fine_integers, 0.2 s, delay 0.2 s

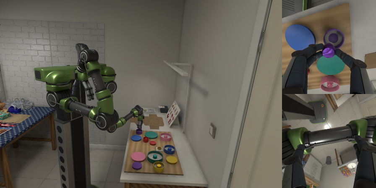R 271 -205 1460, 0 0 -100, 100 0 0, 126, tips 0 -75 146, 12 74 147, -12 74 147. L 187 618 901, 1 -1 -100, -18 98 -1, 28, tips 0 23 145, 12 -21 146, -12 -22 147. Base. Camera 1042 -834 1742, -49 83 -27, 85 52 4
27095,-20490,145958,-22206,-22206,27,12610,0,-7484,14560,1152,7362,14675,-1152,7362,14675,18696,61838,90054,-2776,31220,-207,2797,0,2346,14547,1152,-2131,14627,-1152,-2191,14691,0,0,0

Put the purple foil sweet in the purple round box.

27108,-20488,145955,-22203,-22203,30,12610,0,-7483,14560,1151,7360,14675,-1152,7360,14675,16755,63106,88291,-2792,31259,-95,1322,0,1871,14373,1151,-1895,14555,-1151,-1694,14570,-4,12,-2
